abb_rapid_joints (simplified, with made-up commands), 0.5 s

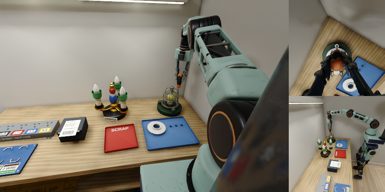R joints 11 68 -12 32 11 80 27, 709 -174 231, 2 -1 -100, -70 -72 -1, 31. Torso joints 454. Base. Camera -87 187 580, 85 -13 -51, -14 -99 2
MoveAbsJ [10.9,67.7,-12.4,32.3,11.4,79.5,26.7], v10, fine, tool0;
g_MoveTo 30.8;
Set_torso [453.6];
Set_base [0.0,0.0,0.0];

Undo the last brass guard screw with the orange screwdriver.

MoveAbsJ [13.5,68.2,-3.3,31.4,3.2,79.4,-35.2], v80, fine, tool0;
g_MoveTo 0.0;
